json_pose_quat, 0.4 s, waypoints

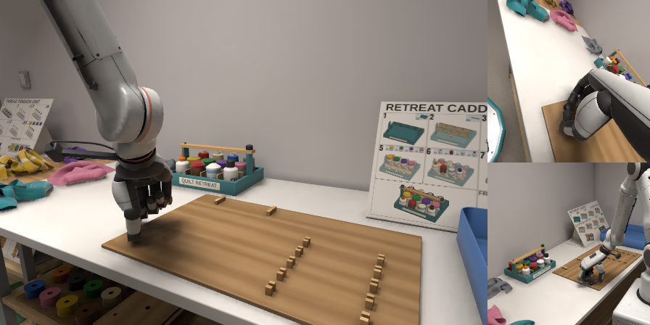R 435 -135 7, 0 0 -100, 79 61 0, 8, tips 25 45 155, 26 86 157, 9 62 105, -14 57 94, -31 56 85. Base. Camera -17 -573 298, 89 38 -23, 39 -92 -1
{"arm": {"position": [0.435, -0.135, 0.007], "rotation": [0.001, -0.442, -0.897, 0.002], "gripper": 0.008, "thumb": [0.025, 0.045, 0.155], "index": [0.026, 0.086, 0.157], "middle": [0.009, 0.062, 0.105], "ring": [-0.014, 0.057, 0.094], "little": [-0.031, 0.056, 0.085]}, "base": [0.000, 0.000, 0.000]}

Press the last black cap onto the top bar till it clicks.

{"arm": {"position": [0.435, -0.135, 0.006], "gripper": 0.000, "thumb": [0.025, 0.053, 0.151], "index": [0.026, 0.077, 0.153], "middle": [0.009, 0.061, 0.100], "ring": [-0.014, 0.057, 0.090], "little": [-0.030, 0.057, 0.081]}}
